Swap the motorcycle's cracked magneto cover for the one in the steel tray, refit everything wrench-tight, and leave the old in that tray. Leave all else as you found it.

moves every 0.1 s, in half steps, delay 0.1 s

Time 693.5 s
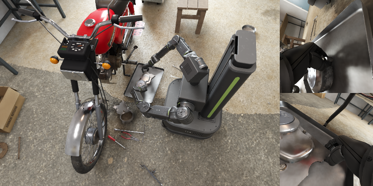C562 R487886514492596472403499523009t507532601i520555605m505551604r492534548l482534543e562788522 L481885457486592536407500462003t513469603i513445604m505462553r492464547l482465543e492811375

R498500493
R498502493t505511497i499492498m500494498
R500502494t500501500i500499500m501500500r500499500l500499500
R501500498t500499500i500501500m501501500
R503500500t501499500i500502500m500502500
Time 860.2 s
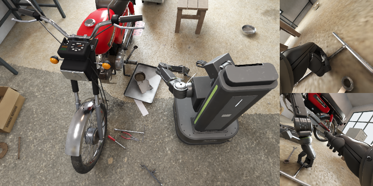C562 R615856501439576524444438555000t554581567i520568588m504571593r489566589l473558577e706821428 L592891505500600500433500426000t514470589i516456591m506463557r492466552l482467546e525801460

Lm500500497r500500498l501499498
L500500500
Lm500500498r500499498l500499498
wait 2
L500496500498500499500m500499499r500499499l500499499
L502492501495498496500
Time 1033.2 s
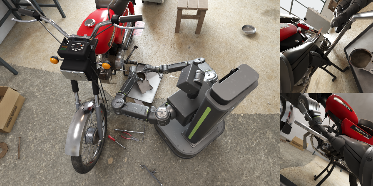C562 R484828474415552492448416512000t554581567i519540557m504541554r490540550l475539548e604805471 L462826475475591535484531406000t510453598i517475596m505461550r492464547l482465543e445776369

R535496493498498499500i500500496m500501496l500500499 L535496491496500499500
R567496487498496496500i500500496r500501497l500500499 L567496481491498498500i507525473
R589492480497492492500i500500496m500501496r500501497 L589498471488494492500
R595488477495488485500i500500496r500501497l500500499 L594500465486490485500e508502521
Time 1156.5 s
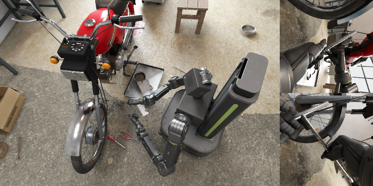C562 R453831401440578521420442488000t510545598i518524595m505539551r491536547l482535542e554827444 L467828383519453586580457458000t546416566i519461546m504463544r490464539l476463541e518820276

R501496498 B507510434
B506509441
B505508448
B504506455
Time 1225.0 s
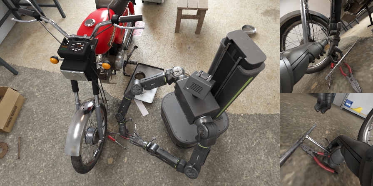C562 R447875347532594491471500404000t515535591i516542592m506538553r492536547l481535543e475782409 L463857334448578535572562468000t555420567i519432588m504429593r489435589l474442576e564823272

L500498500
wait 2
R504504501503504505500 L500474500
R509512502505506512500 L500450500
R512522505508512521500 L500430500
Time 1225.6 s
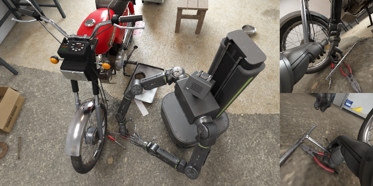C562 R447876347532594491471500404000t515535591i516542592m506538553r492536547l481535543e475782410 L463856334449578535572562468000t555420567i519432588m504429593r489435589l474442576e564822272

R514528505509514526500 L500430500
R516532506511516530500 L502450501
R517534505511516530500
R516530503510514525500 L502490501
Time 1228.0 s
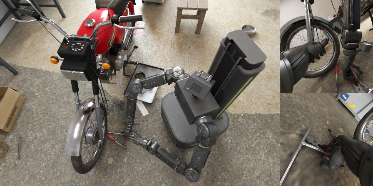C562 R450887349505600498457500410013t515522590i514558591m506536563r492534554l482533550e475786414 L463844334449578535572562468000t554420567i519432588m504429593r489435589l474442576e563818268

hold
hold
R502492501
R502486501
R502476501
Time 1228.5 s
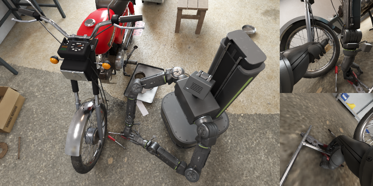C562 R450887349505600498457500410012t515522590i514557591m506536563r492534556l482533550e475786414 L463844334449578535572562468000t554420567i519432588m504429593r489435589l474442576e563818268

R500466500
R500444500
R500418500
R500392500
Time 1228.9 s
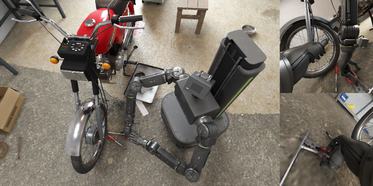C562 R450880349504600498457500410012t515522590i514557591m506536563r492534556l482533550e474781415 L463844334449578535572562468000t554420567i519432588m504429593r489435589l474442576e563818268

R500380500
R500390500
R500412500
R502448501
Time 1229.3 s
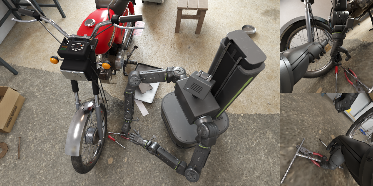C562 R450864349504600498457500410012t515522590i514557591m506536563r492534556l482533550e472763417 L463844334448578535572562468000t554420567i519432588m504429593r489435589l474442576e563818268

R500474500
hold
hold
hold
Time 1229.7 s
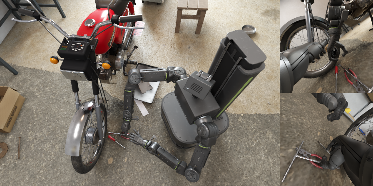C562 R450857349505600498457500410012t515522590i514557591m506536563r492534556l482533550e473757417 L463844334449578535572562468000t554420567i519432588m504429593r489435589l474442576e563818268

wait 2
Lt501502501i500500502
Lt509518512i500495509m500498503r500503499l500501500
Lt505545528i500487515m501494506r500514493l501506498
Lt482568535i500484513m501488509r501527481l505518489
Lt455570526i500488507m501484509r502526474l507521482
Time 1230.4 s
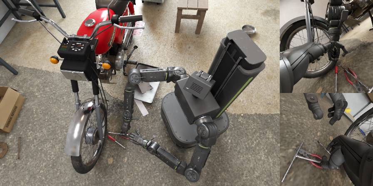C562 R450857349505600498457500410012t515522590i514557591m506536563r492534556l482533550e473757417 L463844334449578535572562468010t563447585i520422601m504425598r489444585l474446575e563818268

Lt455550511r502516476l510517478
Lt471528499i500496500r501507484l507506486
Ll503503492
Lt494505498l501500496
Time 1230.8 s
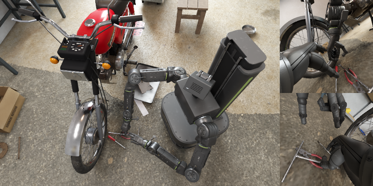C562 R450857349505600498457500410012t515522590i514557591m506536563r492534556l482533550e473757417 L463844334449578535572562468081t517507604i520412604m505411605r491466558l482467553e563818268

Ll500500498
Lt498501500l500500499
Rt500500501i500501501
Rt500497505i500505507m499500505
Rt500487512i501516513m498507523
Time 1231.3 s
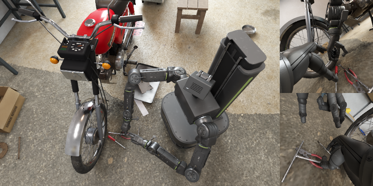C562 R450857349505600498457500410012t515522590i514557591m506536563r492534556l482533550e473757417 L463844334449578535572562468081t513511603i520411604m505411605r491466556l482467551e563818268

Rt499475513i501526512m499530539
Rt500472508i505525506m500543536
Rt498480502i505515500m500542519
Rt499490499i504506499m502527504
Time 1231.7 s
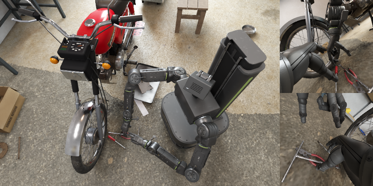C562 R450857349505600498457500410069t514495605i517586605m504569605r492534556l482533550e473757417 L463844334449578535572562468081t513511603i520411604m505411605r491466556l482467551e563818268

Rt499497499m501515499
hold
R503498508500498500500t500503501i500494501m500495500 L500500500497502500500t500492501i500504501m501504500
R511500530500492503500t500509501i500488501m500487500 L504506498491506498500t500486501i500509501m501510500
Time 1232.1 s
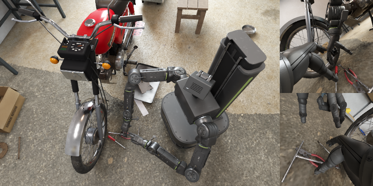C562 R450857349505600498457500410081t513490603i520589604m505589605r492534556l482533550e473757417 L463844334449578535572562468081t513511603i520411604m505411605r491466556l482467551e563818268

R518502558501486508500t500514501i500488500 L508512497484512497500t500485501i500512501m500512500
R527506590501478511500t499513500i500489500m500488500 L511518494477518496500t500488500i500512500m500512500
R534508610501472514500t499510500i500496500m500495500 L514522493473522495500t500494500i500510500m500510500
R538510624501470514500t500504500i500495500m500495500 L515524492470526495500i500504500m500505500
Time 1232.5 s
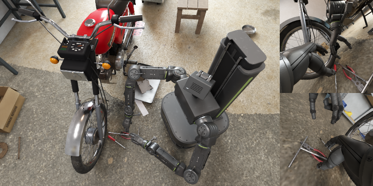C562 R452858357501600498463499407060t513503605i519575605m505575605r492534556l482533550e473757426 L464846333451581532570558459059t513495604i520423606m505423605r491466556l482467551e560814265

R538508621501470514500t500508500i500496500m500497500e531514628 L515524492471526493500i500503500m500503500
R534508604501474511500t500500499i501500500m500499500e534516613 L514522491474522493500
R528506586501478508500t500499500i501500500e533516587 L512518492478518494500
R523506574502480507500t500498500e533516574 L511514494480516496500m500501500
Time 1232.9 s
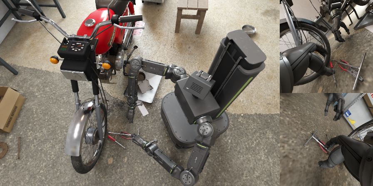C562 R458859379492600498481496402049t513509604i520571605m505571605r492534556l482533550e477760448 L467851331459588523564546439051t513493604i519429605m505429605r491466556l482467551e554802260

R522506569502482507500i500499500e534514567 L510514495481516497500
R520504565502482507500e536514566 L508512497483514495500e480470496
R520504565501482508500e544522571 L508512497483514495500e467456498
R521504561501482508500 L510514498484514497500e467458501
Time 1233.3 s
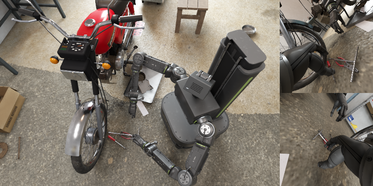C562 R462860390488599498491497400051t513508604i520571605m505571605r492534556l482533550e483763461 L469853330463591517560538429051t513493604i519429605m505429605r491466556l482467551e549795258

R524504569501480508500 L510514498481516497500
R530506590502476510500e597560598 L512520495477520496500
R534506613502472513500e611548597 L514524493471524493500
R538508626501468514500 L516526490468526494500
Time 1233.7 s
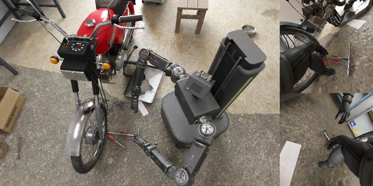C562 R465861401484599496501497400051t513508604i520571605m505571605r492534556l482533550e494770475 L470856330465593511554530421050t513493604i519430605m505429605r491466556l482467551e543788258

R538508629501466517500 L516526490467526492500
R540508628501466517500 L518528492467526492500
R536508617501470514500 L517526493471524493500
R529506597501474511500 L514520493476520495500
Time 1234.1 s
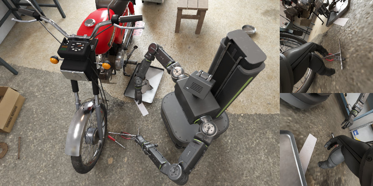C562 R472863425476597493522498402051t513508604i520571605m505571605r492534556l482533550e513772488 L474861328471596497540510409050t513493604i519430605m505429605r491466556l482467551e534777262

R520504568501482508500 L510514495483514495500
R510502538
L503502500496504499500
hold
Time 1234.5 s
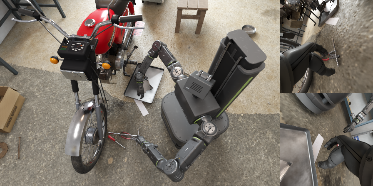C562 R475863436472595490531499405051t513508604i520571605m505571605r492534556l482533550e521770492 L475864327472596490533500406050t513493604i519430605m505429605r491466556l482467551e528771267

hold
L500500500
hold
hold
hold
R500500500
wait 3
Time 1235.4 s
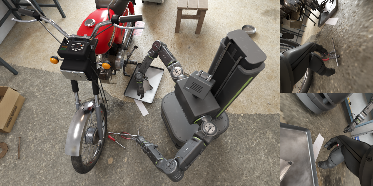C562 R475864436472596490532500405051t513508604i520571605m505571605r492534556l482533550e521770492 L475864327472596490532500405050t513493604i519430605m505429605r491466556l482467551e527770267

hold
B500499495
B499496484
B499492470
B498489458
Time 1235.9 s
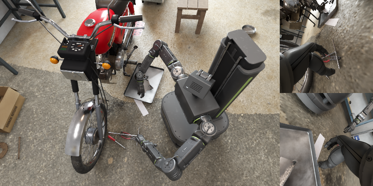C562 R477864440472596491529500404051t513508604i520571605m505571605r492534556l482533550e523770494 L474864331472596491529500404050t513493604i519430605m505429605r491466556l482467551e525770269

B497486447
B496484437
B496482429
B496480423
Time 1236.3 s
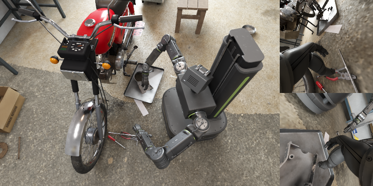C562 R488864462471596496513500401051t513508604i520571605m505571605r492534556l482533550e540770507 L467864354471596496514500401050t513493604i519430605m505429605r491466556l482467551e510770283

B496479420
B495479419
B495480420
B495481423
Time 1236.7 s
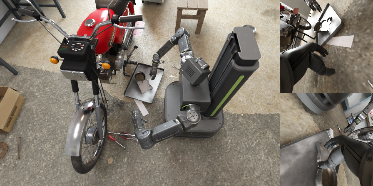C562 R509864490471596502490500400051t513508604i520571605m505571605r492534556l482533550e569770522 L465864390471596502491500400050t513493604i519430605m505429605r491466556l482467551e490770311

B496482429
B497483437
B497486446
B498489457
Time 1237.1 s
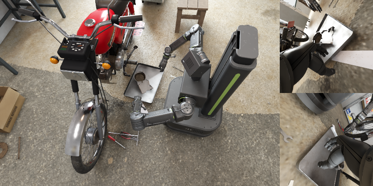C562 R532864510472596508471500404051t513508604i520571605m505571605r492534556l482533550e599770529 L469864420472596508472500404050t513492604i519430605m505429605r491466556l482467551e478770339

B498492469
B499496483
hold
hold
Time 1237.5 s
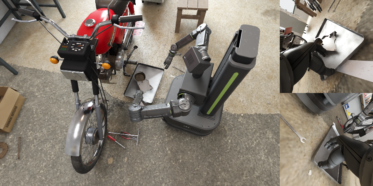C562 R542864516472596510464500407051t513508604i520571605m505571605r492534556l482533550e613770530 L473864432472596510464500407050t513492604i519430605m505429605r491466556l482467551e475770353

hold
hold
R476504509t500502500i500498500m500498500 L492510503t500498500i500502500m500502500
R450510520t500505500i500495500m500495500 L482524508t500495500i500505500m500505500
R417518534 L473536513m500505500
